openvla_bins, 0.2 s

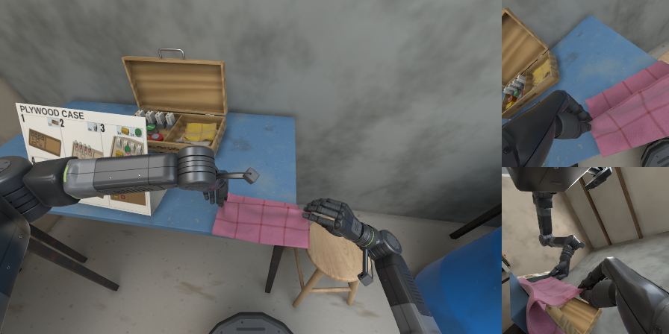R 156 132 547, -87 -22 45, -27 -54 -80, 0, tips 12 43 124, 21 50 125, 4 52 126, -13 47 122, -27 49 109. L -82 99 568, -1 80 59, -5 59 -80, 0, tips 12 -42 125, 21 -52 126, 3 -51 126, -13 -47 122, -28 -49 109. Base. Head 0 42. Camera 560, 0 -69 -72

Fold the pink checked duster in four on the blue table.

129 128 143 120 126 128 0 128 128 128 128 128 128 128 128 128 128 128 128 128 128 128 130 128 144 113 126 125 0 128 128 128 128 128 128 128 128 128 128 128 128 128 128 128 128 128 128 128 128
